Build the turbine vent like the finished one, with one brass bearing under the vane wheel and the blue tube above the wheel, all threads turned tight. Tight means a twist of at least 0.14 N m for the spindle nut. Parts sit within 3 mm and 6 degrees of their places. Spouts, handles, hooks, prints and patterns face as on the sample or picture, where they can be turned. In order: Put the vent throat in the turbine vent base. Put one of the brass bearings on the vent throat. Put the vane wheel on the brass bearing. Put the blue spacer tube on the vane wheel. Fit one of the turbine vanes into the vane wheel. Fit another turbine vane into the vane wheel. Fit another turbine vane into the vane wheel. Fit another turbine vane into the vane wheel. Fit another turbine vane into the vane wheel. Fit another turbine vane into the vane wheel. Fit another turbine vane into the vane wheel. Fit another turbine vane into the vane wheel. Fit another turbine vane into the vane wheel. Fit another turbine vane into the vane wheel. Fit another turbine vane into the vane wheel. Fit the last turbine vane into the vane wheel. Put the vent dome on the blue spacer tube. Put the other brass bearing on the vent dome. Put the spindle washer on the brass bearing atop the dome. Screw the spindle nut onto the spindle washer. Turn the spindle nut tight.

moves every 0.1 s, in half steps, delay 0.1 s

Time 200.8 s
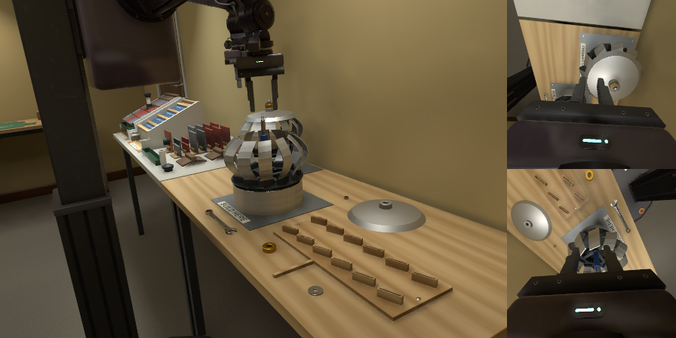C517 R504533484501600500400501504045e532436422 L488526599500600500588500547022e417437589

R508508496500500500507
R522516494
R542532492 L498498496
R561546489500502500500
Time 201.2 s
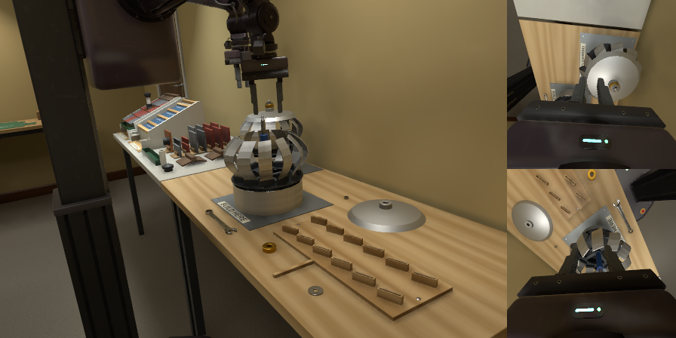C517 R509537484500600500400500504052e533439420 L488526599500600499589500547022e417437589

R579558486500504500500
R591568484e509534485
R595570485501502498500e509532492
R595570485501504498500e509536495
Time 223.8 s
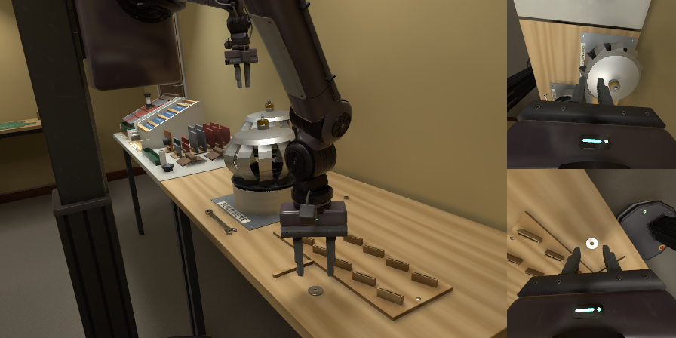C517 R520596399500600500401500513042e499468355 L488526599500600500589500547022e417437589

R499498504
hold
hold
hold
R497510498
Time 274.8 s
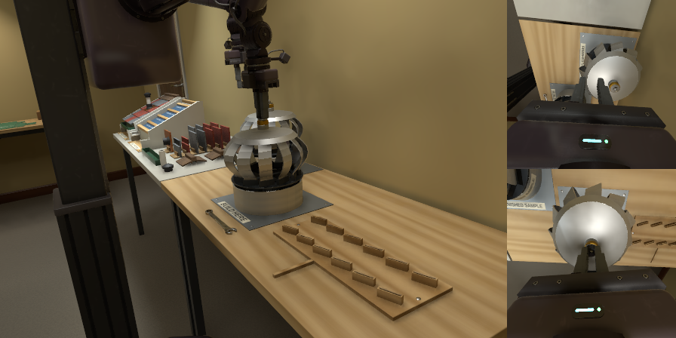C517 R503542512501600501548501412012e527439449 L488526600500600499589500547022e417436590

R495500494499566502500e506516502
R495500494499566502500e506518502
R495500494500568503500e507518498
R495500494500568503500
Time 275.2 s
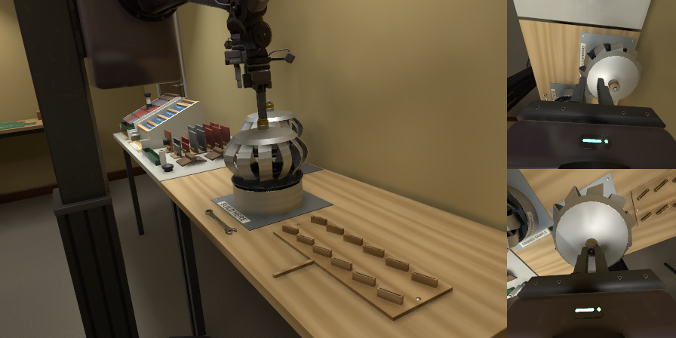C517 R503542512501600501500501400012e529442449 L488526600500600499589501547022e417436590

R495500494499566502500
R495500494499566502500
R495500494502566501500e502506501
R495500494502568501500e496496505
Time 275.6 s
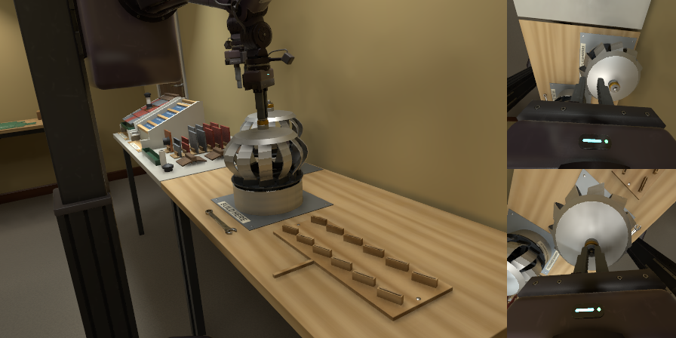C517 R503542512500600501452501412012e530445448 L488526600500600499589500547022e417436590

R496500495502568501500e499500502
R496500495500566503500
R496500495502566501500e500508503
R496500495502568501500e498496503
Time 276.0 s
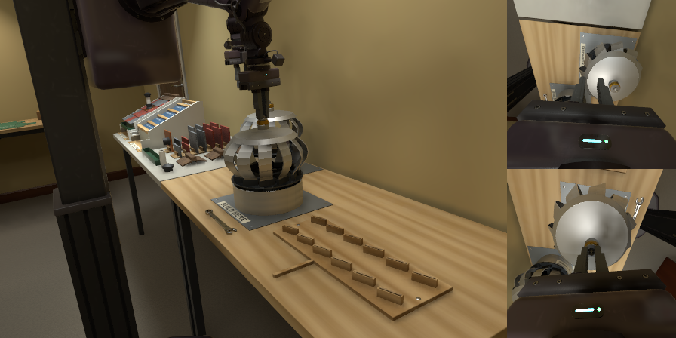C517 R503542512501600501416501445012e530445448 L488526599500600499588500547022e417436590

R496500495500566503500
R498498496500500500500
hold
hold
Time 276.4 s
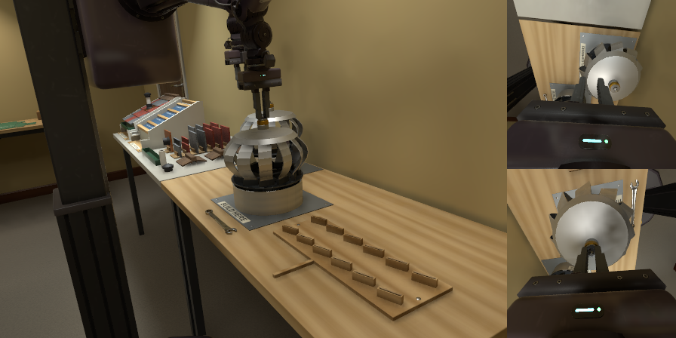C517 R503542512501600501410501456012e530444448 L488526599500600500589500547022e417436590

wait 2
R498498499500502500500
R498498499500516500500
R498498499500530500500
R498498499502536501500
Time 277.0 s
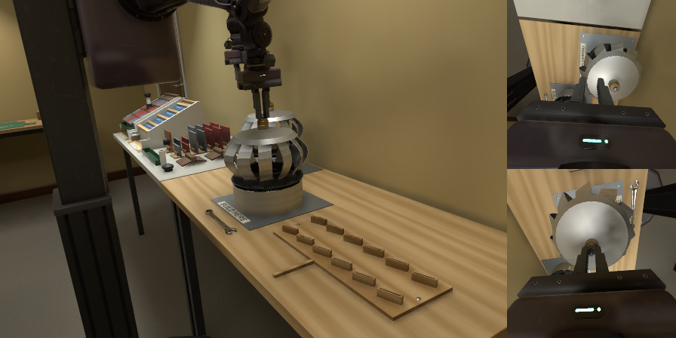C517 R503542512501600501406501465013e530445449 L488526599500600500589500547022e417436590

R500498497502536501500
R500498497501524498500
hold
R500498497500502500500
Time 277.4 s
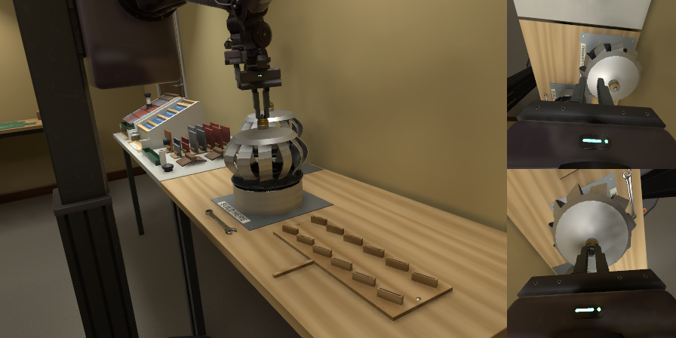C517 R503542512501600501402501481013e530446448 L488526599500600500588500547022e417436590

hold
hold
R500498497500502500517
hold
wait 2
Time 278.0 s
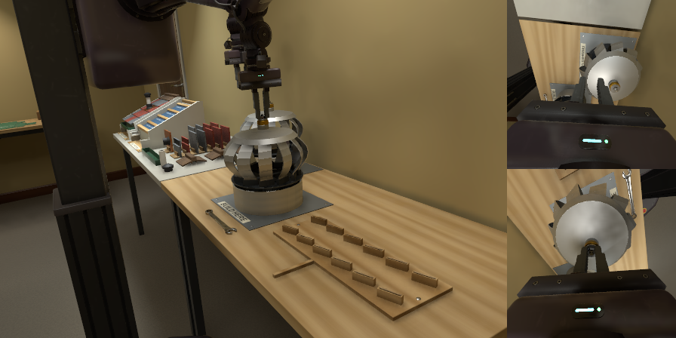C517 R503542512501600501402501482027e530447448 L488526599500600499589500547022e417436590

hold
hold
R498498496
R498490496e496488502
R498478496e492468497
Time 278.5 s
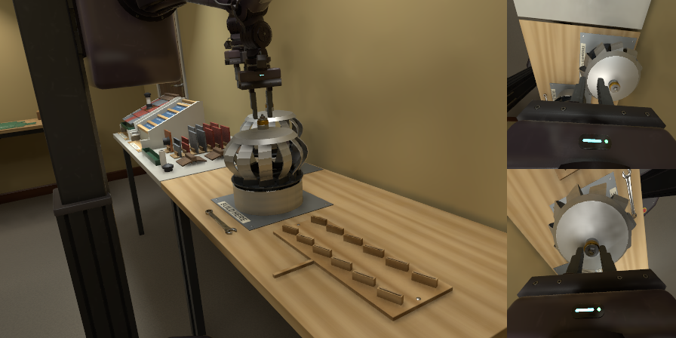C517 R503541512501600501402501482030e530445448 L488526599500600499589500547022e417436590

R499462489e490458490
R499450479500498500540e496462476
R500456457e506472456
R502468436e510478442
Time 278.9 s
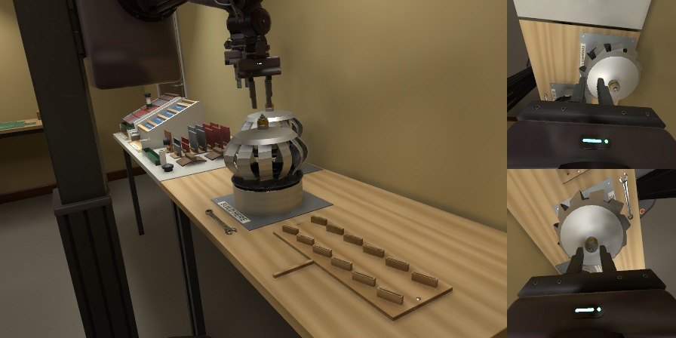C517 R503532507501600501402501481030e529437442 L488526600500600499588500547022e417436590

R503474424e504468432
R502476423e499468433
R501478427499500502500e500480434
R501480433e499492439
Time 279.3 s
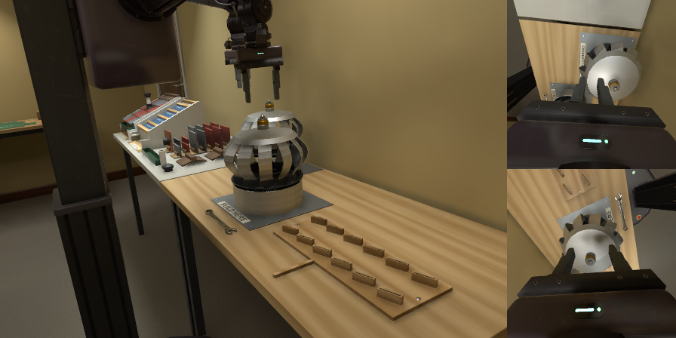C517 R504527491500600501402501481070e530431426 L488526599500600499589500547022e417436590

R501486450e498496453
R500490470
R499496484
R499498494
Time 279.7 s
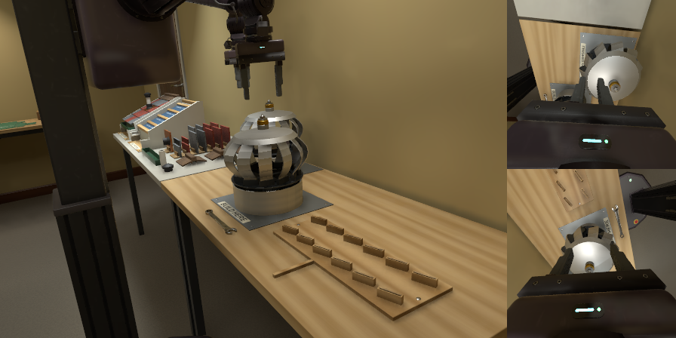C517 R504525484500600501402500481070e530430418 L488526599500600499589500547022e417436590

hold
hold
hold
hold
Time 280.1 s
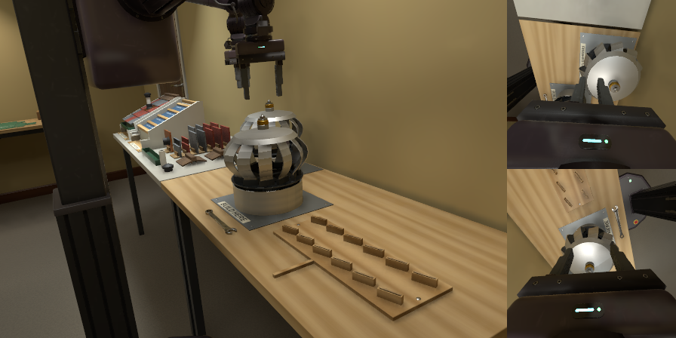C517 R504525484500600501402500481070e530430418 L488526599500600499589500547022e417436590

hold
hold
hold
hold
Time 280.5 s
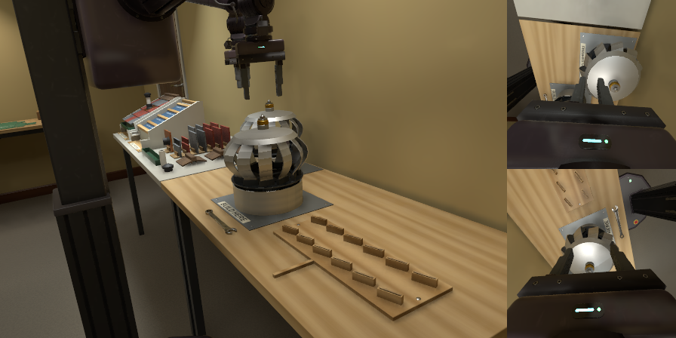C517 R504525484500600501402500481070e530430419 L488526599500600499589500547022e417436590

hold
hold
hold
hold
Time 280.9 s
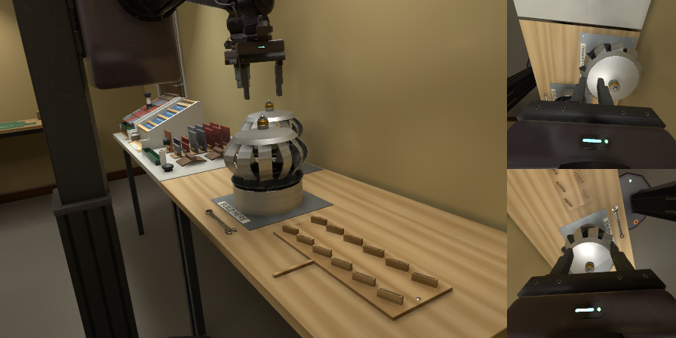C517 R504525484500600501402500481070e530430419 L488526599500600499589500547022e417436590

done
